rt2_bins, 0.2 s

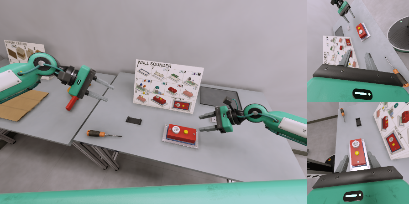R 441 -252 159, 21 74 -64, 96 -27 0, 60. L 497 167 325, 1 -77 -64, -51 55 -66, 46. Base. Head -2 49. Camera 132 -4 679, 66 -3 -75, -4 -100 0

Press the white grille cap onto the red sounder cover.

0 127 123 131 128 128 128 116 128 128 128 128 128 128 149 128 128 128 128 128
